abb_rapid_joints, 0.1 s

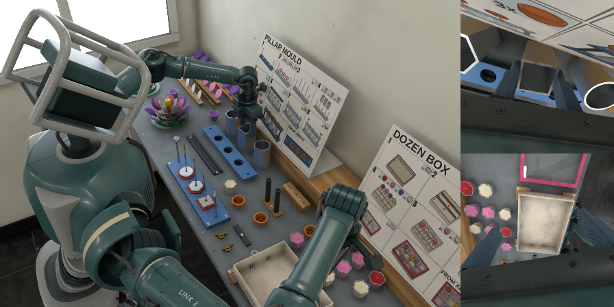R joints 139 73 -128 108 -75 95 -79, 395 -387 232, 0 0 -100, -94 -34 0, 110. L joints 93 35 -105 66 -82 79 -144, 581 264 84, 0 0 -100, 11 -99 0, 45. Torso joints 364. Base. Camera -9 -725 992, 35 66 -66, 88 -48 -1
T_ROB_R: MoveAbsJ [138.6,73.5,-128.0,107.8,-75.5,94.9,-79.4], vmax, fine, tool0;
T_ROB_R: g_MoveTo 110.0;
T_ROB_L: MoveAbsJ [93.1,35.1,-105.4,65.9,-82.2,78.7,-144.0], vmax, fine, tool0;
T_ROB_L: g_MoveTo 45.3;
Set_torso [364.2];
Set_base [0.0,0.0,0.0];

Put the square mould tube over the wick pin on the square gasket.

T_ROB_R: MoveAbsJ [138.6,73.6,-128.0,107.9,-75.5,95.0,-79.4], vmax, fine, tool0;
T_ROB_L: MoveAbsJ [95.9,36.1,-104.6,68.3,-81.6,81.4,-142.6], vmax, fine, tool0;
T_ROB_L: g_MoveTo 35.3;
Set_base [0.0,-0.1,0.0];
